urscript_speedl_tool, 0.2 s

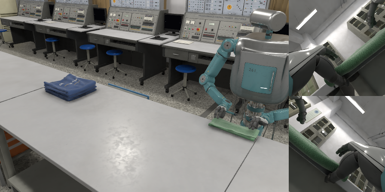R 448 781 1307, -47 50 -73, -27 -87 -42, 83, tips 15 -4 124, 21 95 126, 4 95 125. L 609 781 1184, -59 50 -64, 34 87 37, 83, tips 15 3 124, 21 -95 125, 4 -95 125. Base. Camera 1598, 0 42 91, 100 0 0

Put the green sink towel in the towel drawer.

speedl(in_tool([0.002, 0.021, -0.023, 0.00, 0.00, 0.00]), a=5) # right
rq_move(39) # right
set_thumb([0.000, 0.000, 0.000]) # right
set_index([0.000, 0.000, 0.000]) # right
set_middle([0.000, 0.000, 0.000]) # right
speedl(in_tool([0.003, -0.019, -0.026, 0.00, 0.00, 0.00]), a=5) # left
rq_move(38) # left
set_thumb([0.000, 0.000, 0.000]) # left
set_index([0.000, 0.000, 0.000]) # left
set_middle([0.000, 0.000, 0.000]) # left
set_base([0.000, 0.000, 0.00])
